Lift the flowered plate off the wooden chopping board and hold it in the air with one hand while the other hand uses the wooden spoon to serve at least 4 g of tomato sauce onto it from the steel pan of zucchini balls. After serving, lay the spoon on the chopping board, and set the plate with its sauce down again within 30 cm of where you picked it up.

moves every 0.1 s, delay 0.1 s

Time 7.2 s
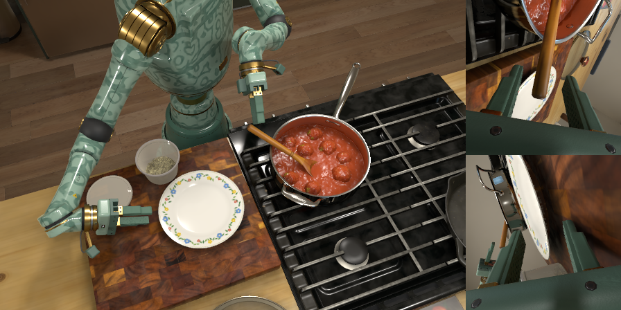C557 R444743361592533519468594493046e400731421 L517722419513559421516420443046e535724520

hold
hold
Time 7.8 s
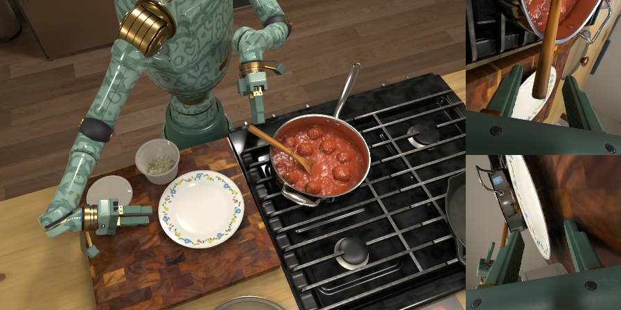C557 R444743361592534519467594493046e400731421 L517722419513559421516420443046e535724520

R517500504 L502506491
R520500504 L502507491
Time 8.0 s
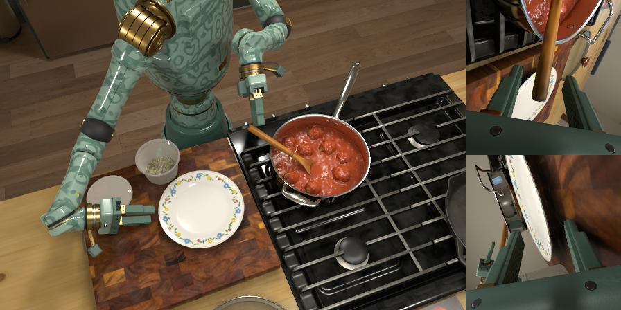C557 R447743361592534519467594493047e402733422 L517724417513559421516420443046e535724519

R520500504 L501507491
R518500504 L501506491
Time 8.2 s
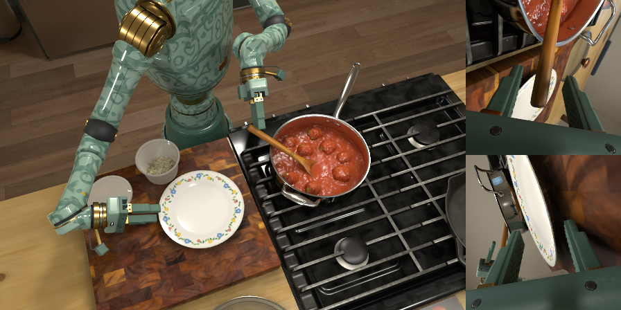C557 R451743362592534519467594493047e404734423 L518726414513560421516420442046e534723518

R515500504 L501506491
R512500503 L501505492
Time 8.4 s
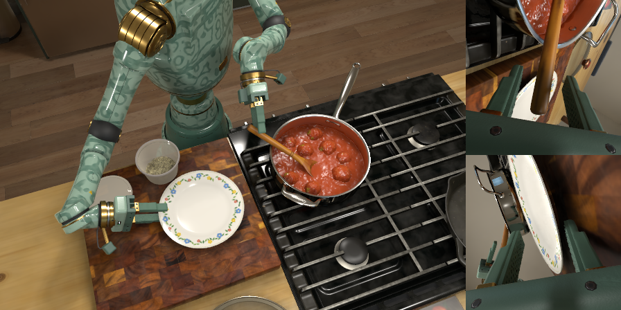C557 R454743363592534519467594493046e405735423 L518727413513560421516420442046e534723518

R509500502 L502504494
R506500501500500500481 L502503496500500500490
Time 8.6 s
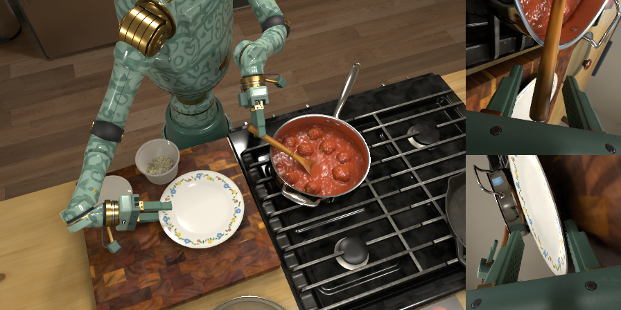C557 R457743363592534519467594493047e407736424 L518728411513559421516420443046e533723517

R502500501 L500502497
R499499500500500499474 L500501498500500500464
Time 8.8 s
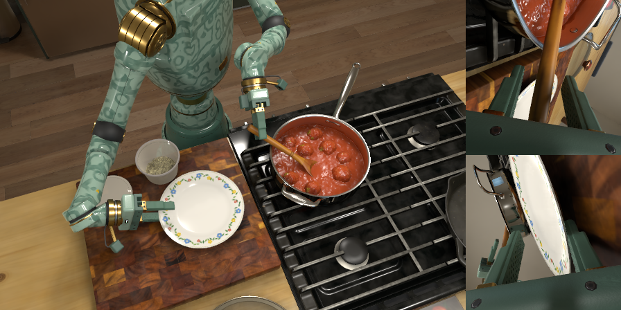C557 R458743364592534519467594493027e407737424 L519729410513560421516420442036e533722516

R497499500 L500500500
R497499500500500500487
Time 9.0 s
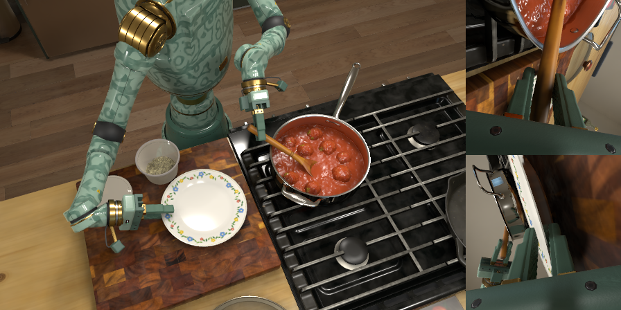C557 R458743364592534519467594493012e407737424 L519729409513560421516420442017e533722516

R497499500
hold
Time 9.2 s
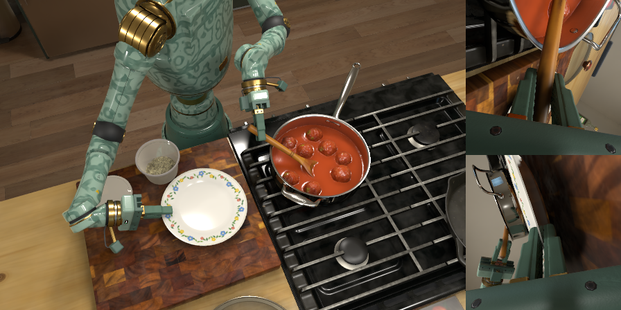C557 R457744363592534519466594493003e407736424 L519729409513560421516420442017e533722516

R499498500
hold
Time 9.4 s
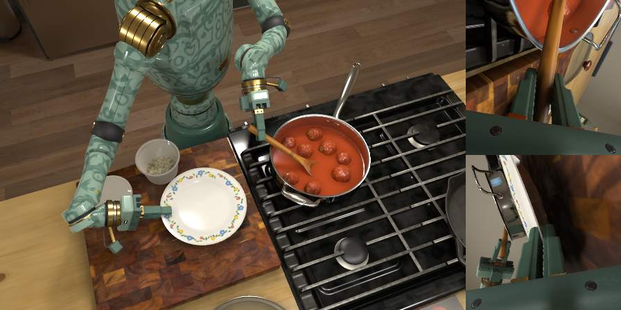C557 R457744363592535519466594493003e407736424 L519729409513559421516420443017e533722516

hold
hold
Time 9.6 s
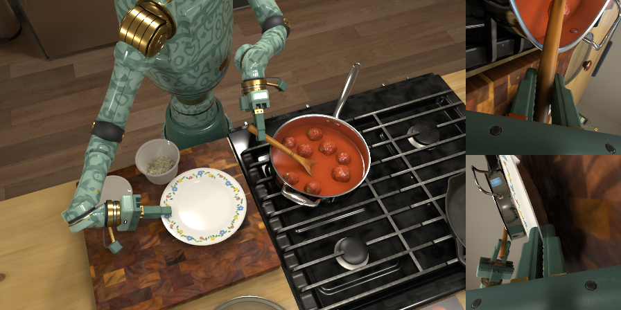C557 R457744363592535519466594493003e407736424 L519729409513559421516420443017e533722516

hold
R500497501
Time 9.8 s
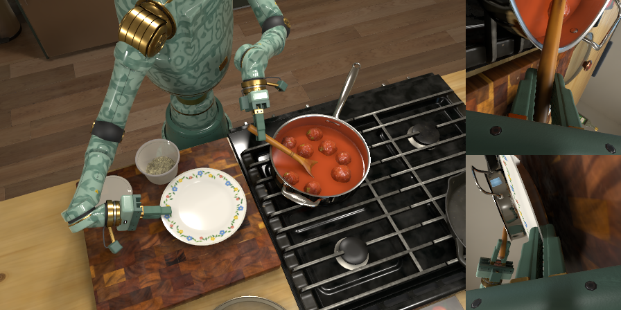C557 R457744363592535519466594493003e407736424 L519729409513559421516420443017e533722516

hold
R499497501
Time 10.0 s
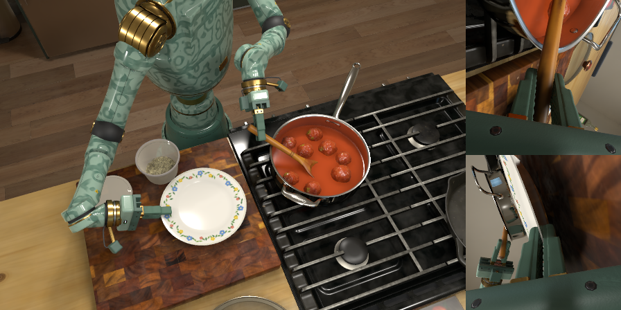C557 R457743363592535519466594492003e406736424 L519729409513559421516420443017e533722516

hold
hold
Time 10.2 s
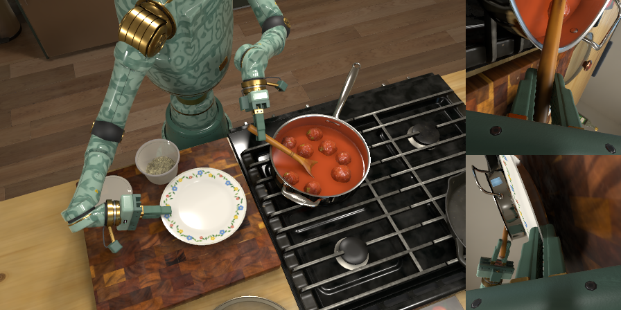C557 R457743363592535519466594493003e406736424 L519729409513559421516420443017e533722516

hold
R502495499 L501500500
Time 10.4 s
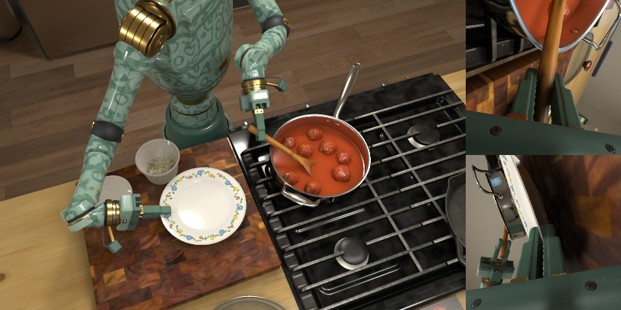C557 R457743363592535519466594493003e406736424 L519729409513559421516420443017e533722516

R504490496501500498500 L502501499499500499500
R508483493501500497500 L504501498499500498500
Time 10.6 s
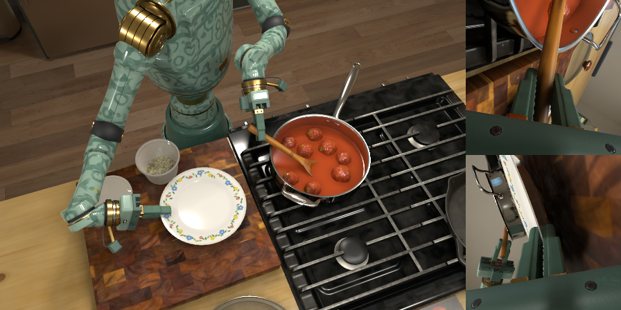C557 R457742363592535519466594493003e406735423 L519729409513559421516420443017e533722517

R512476493501499496500 L504501499499500496500
R516472497501498496500 L501499501496500491500
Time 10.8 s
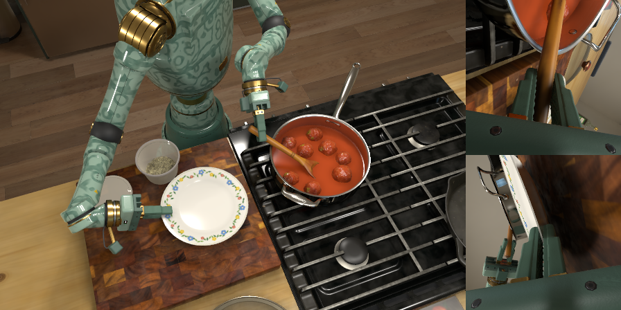C557 R459738361592533520467594493003e406734420 L520730409514559420514419443017e534722517

R520472503500497497500 L496498503493500485500
R523472507500496498500e507497490 L493497504492500483500
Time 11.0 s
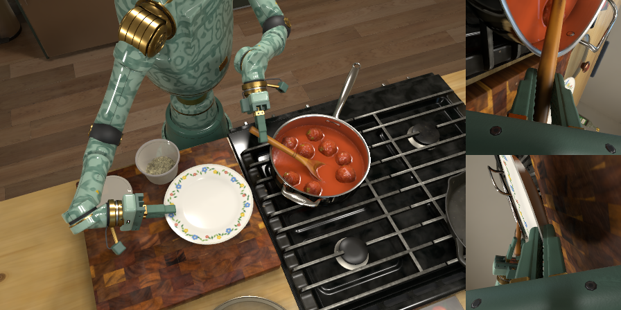C557 R463732360592532522469595493003e407733418 L520730409519554418507416446017e534723518

R523474508500495498500e508497489 L492495505492501484500
R525479510500495498500e508499491 L488486508493505487500
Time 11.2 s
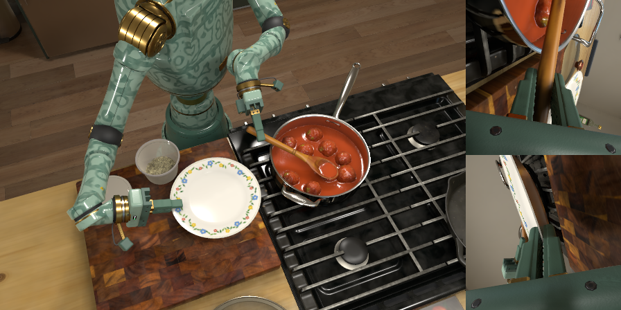C557 R467728362592532524469595492003e408732417 L519729409524548416498413450017e533724518

R526485512501495498500e509501494 L485477511495508491500
R520491511501496498500e509502496 L487477511497508493500
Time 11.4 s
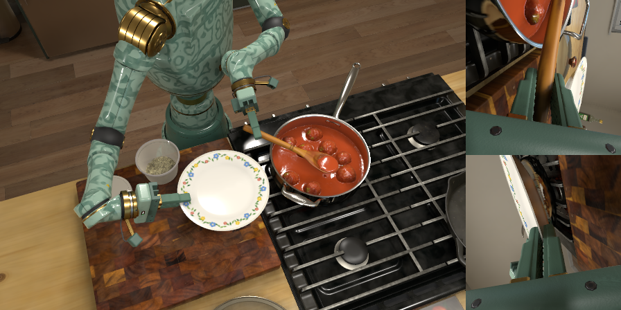C557 R474723364591532528470595491003e410732414 L515725411525540412485411456017e535724520

R513495508 L490482508498506495500
R506498504500499499500 L494491505499504497500
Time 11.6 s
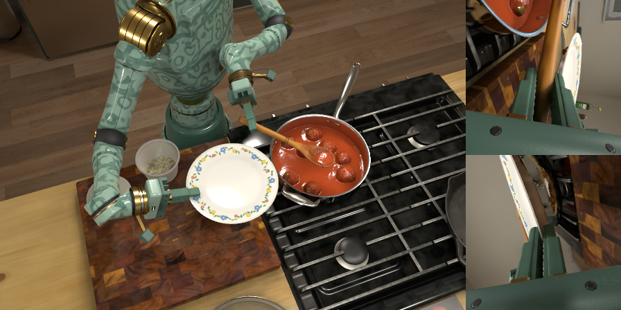C557 R479721366590531531471595490003e412733414 L513720414522537410479411459017e537723521

L498496502
L500498500499500500500
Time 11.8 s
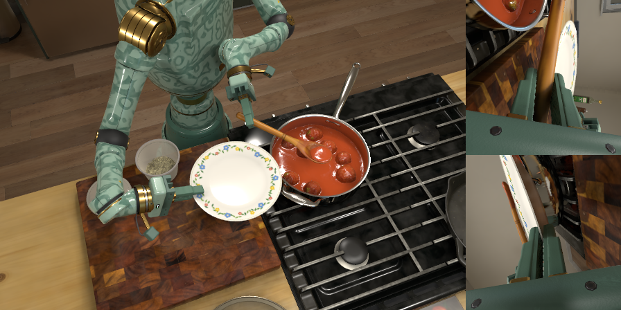C557 R480721367590532531470595490003e412732413 L512719414520536409477412460017e538723521

R499498500501500498500 L500499500
hold
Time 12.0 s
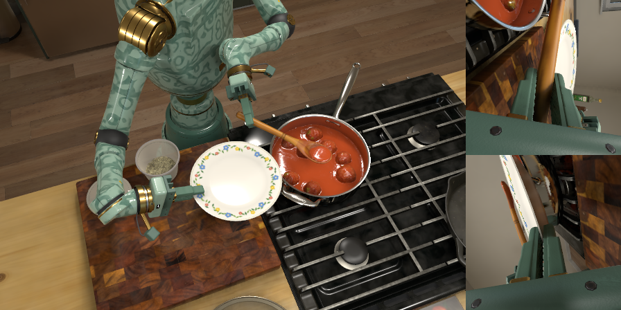C557 R480721367590532531470595490003e412732413 L512719414520536409477411460017e538723521

hold
hold
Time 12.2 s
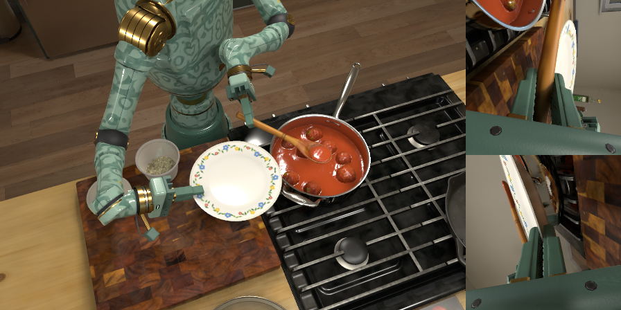C557 R479721367590531532471595490003e412732413 L512719414520536409477411460017e538723521

hold
L500499501
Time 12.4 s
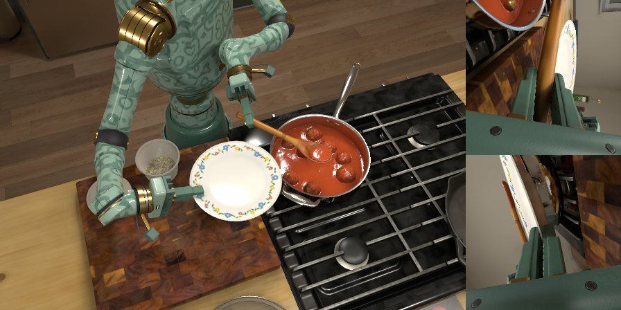C557 R479721367590531532471595490003e412732413 L512719414520536409477411460017e538723521

hold
L500498501
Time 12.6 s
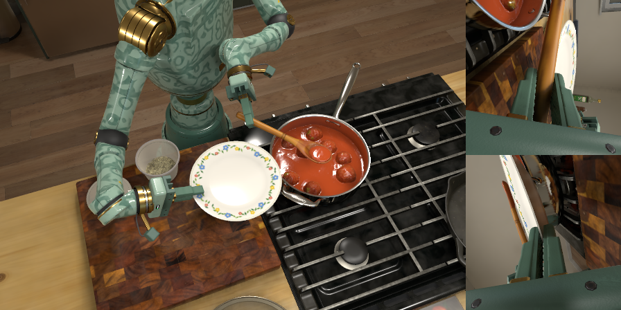C557 R479721367590531532471595490003e412732413 L512719414520536409477411460017e538723521

hold
L499499501
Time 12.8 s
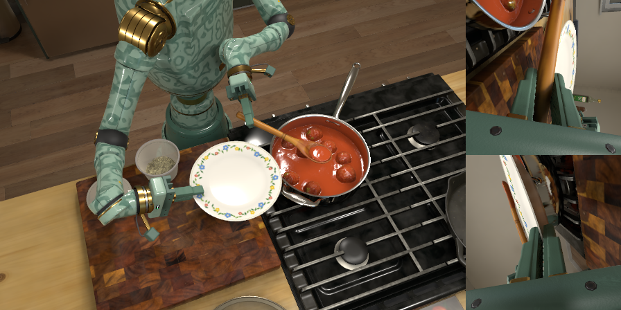C557 R479721367590531532471595490003e412732413 L512719414520536409477411460017e538723521

hold
hold
